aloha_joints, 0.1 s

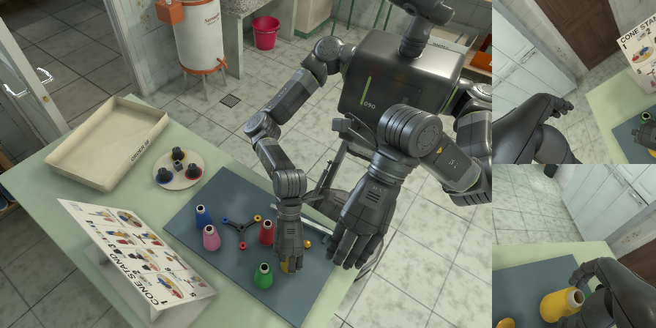R joints 61 17 -51 82 46 -75 13, 577 -27 91, 0 0 -100, 82 57 0, 50, tips 15 14 125, 24 79 126, 7 79 125, -10 40 66, -22 39 59. L joints 95 8 -46 65 43 -105 37, 603 72 380, 0 0 -100, -100 0 0, 96, tips 15 12 123, 21 -106 124, 4 -106 125, -13 -107 122, -28 -104 102. Torso joints 339. Camera 938 78 941, -51 -36 -78, -56 83 -1
[1.665, 0.140, -0.802, 1.128, 0.749, -1.831, 0.647, 1.00, 0.015, 0.012, 0.123, 0.021, -0.106, 0.124, 0.004, -0.106, 0.125, -0.013, -0.107, 0.122, -0.028, -0.104, 0.102, 1.058, 0.289, -0.894, 1.432, 0.804, -1.309, 0.229, 0.52, 0.015, 0.014, 0.125, 0.024, 0.079, 0.126, 0.007, 0.079, 0.125, -0.010, 0.040, 0.066, -0.022, 0.039, 0.059, 0.339]

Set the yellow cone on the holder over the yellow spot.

[1.665, 0.140, -0.802, 1.128, 0.749, -1.831, 0.647, 1.00, 0.015, 0.012, 0.123, 0.021, -0.106, 0.124, 0.004, -0.106, 0.125, -0.013, -0.107, 0.122, -0.028, -0.104, 0.102, 1.057, 0.291, -0.893, 1.434, 0.804, -1.309, 0.229, 0.50, 0.015, 0.017, 0.125, 0.024, 0.077, 0.126, 0.007, 0.077, 0.125, -0.010, 0.040, 0.066, -0.021, 0.039, 0.059, 0.339]
